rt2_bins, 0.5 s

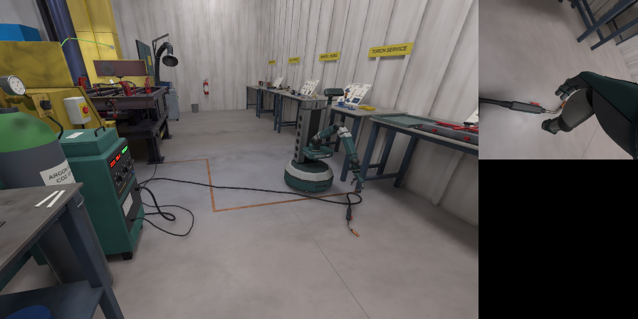R 625 81 312, -17 -18 -97, 92 33 -22, 60, tips 15 9 125, 21 85 125, 4 84 125. Base. Camera 1886 -1323 1296, -89 21 -41, 24 97 0

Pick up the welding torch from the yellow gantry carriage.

0 128 128 93 128 128 128 95 128 128 128 128 128 128 128 128 128 128 128 128
